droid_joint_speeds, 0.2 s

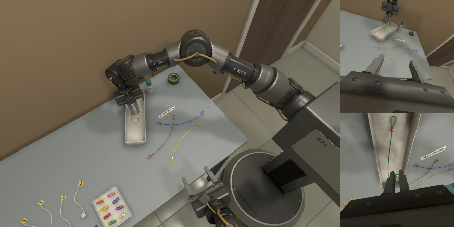R joints -50 136 1 58 -35 71 -143, 531 -611 80, 0 32 -95, -98 21 7, 12. L joints 100 2 -91 78 -28 29 -86, 511 -219 192, -20 -86 -47, -98 17 11, 70. Torso joints 607. Camera 668 -127 920, -27 -40 -88, -82 57 -1

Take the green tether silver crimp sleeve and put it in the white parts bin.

[-0.24, -0.09, 0.20, 0.08, 0.15, -0.26, 0.14, 1.00, 0.00, 0.00, 0.00, 0.01, 0.00, 0.00, 0.00, 0.37, 0.000]
